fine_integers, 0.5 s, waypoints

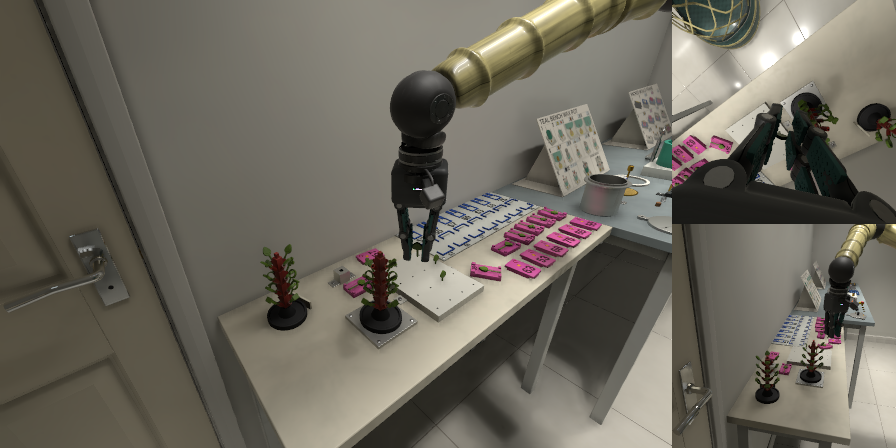R 700 88 212, 2 -5 -100, 81 59 -1, 17. Camera 400 473 506, 72 -52 -46, -61 -79 -7
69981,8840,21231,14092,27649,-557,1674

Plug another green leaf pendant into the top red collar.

74629,18241,21773,20544,20244,-3578,0
